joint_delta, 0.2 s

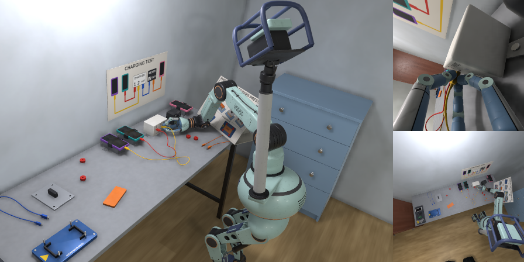R joints 24 62 83 100 85 33, 606 -27 45, 57 82 -7, -14 1 -99, 3, tips 0 -13 146, 1 5 142, -9 5 145. Torso joints 229. Base. Camera -422 1356 1072, 43 -74 -51, -82 -56 11

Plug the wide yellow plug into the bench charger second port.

R493504489506491509517t500524485i482484482m528485477 B500500500
